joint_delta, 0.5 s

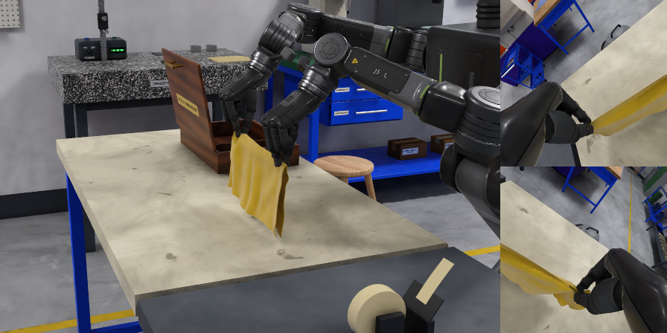R joints 107 34 -101 95 71 -67 68, 575 -115 166, -1 7 -100, 100 0 -2, 0, tips 14 38 125, 16 52 126, 7 45 63, -10 43 56, -22 42 51. L joints 85 32 -69 93 54 -87 55, 579 126 164, -2 0 -100, -100 0 2, 0, tips 15 -40 126, 17 -53 126, 7 -45 63, -10 -43 56, -22 -42 51. Torso joints 287. Base. Camera 1103 1321 535, -34 -90 -28, -93 36 0

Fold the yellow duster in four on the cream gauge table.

R453556456680376495657500t502515495i502487495m500500501r499500500l500500500 L410568471681435493615500t501483495i502516494m500500500r500500500l501501500 T505 B500500500
